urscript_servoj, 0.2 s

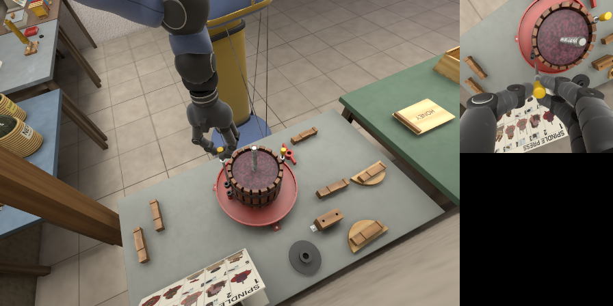R joints 113 55 -124 110 -71 2 91, 726 -407 1136, 9 -3 -100, 62 79 3, 5, tips 0 -15 176, 15 14 178, -15 11 177. Torso joints 896. Base. Camera 1077 -494 1631, -54 18 -82, 47 88 -11
servoj([1.9797, 0.9556, -2.1616, 1.9224, -1.2308, 0.0401, 1.5884])
rq_move(246)
set_thumb([0.000, -0.015, 0.176])
set_index([0.015, 0.014, 0.178])
set_middle([-0.015, 0.011, 0.177])
set_torso([0.896])
set_base([0.000, 0.000, 0.0000])

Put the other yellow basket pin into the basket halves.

servoj([1.9567, 0.9735, -2.1747, 1.9323, -1.2116, 0.0184, 1.5704])
rq_move(255)
set_thumb([0.000, 0.003, 0.167])
set_index([0.015, -0.002, 0.171])
set_middle([-0.015, -0.001, 0.172])
set_base([0.000, 0.000, -0.0006])
